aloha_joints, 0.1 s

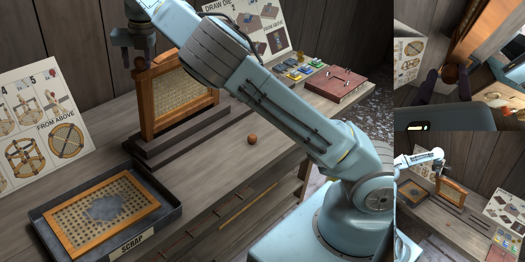R joints -46 51 -72 72 14 108 173, 626 136 308, 0 1 -100, -71 -70 -1, 43. Torso joints 524. Base. Camera -98 618 779, 58 -52 -63, -67 -74 0
[-0.810, 0.890, -1.261, 1.248, 0.242, 1.884, 3.012, 0.60, 0.524, 0.000, 0.000, 0.000]

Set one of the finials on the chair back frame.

[-0.800, 0.880, -1.244, 1.251, 0.232, 1.872, 2.878, 0.60, 0.525, 0.000, 0.000, 0.000]
